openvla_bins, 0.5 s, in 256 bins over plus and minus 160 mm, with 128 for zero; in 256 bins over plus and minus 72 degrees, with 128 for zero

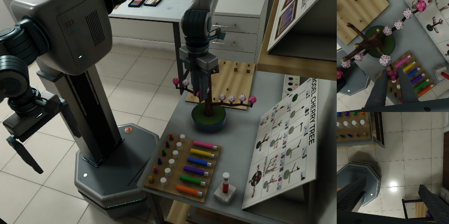R -306 106 766, 11 70 71, -55 63 -54, 128. L 109 -62 948, 12 72 68, 62 49 -62, 25. Camera 868, -11 -70 -71

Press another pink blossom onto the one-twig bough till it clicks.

127 128 128 128 128 128 255 127 126 126 128 128 128 77
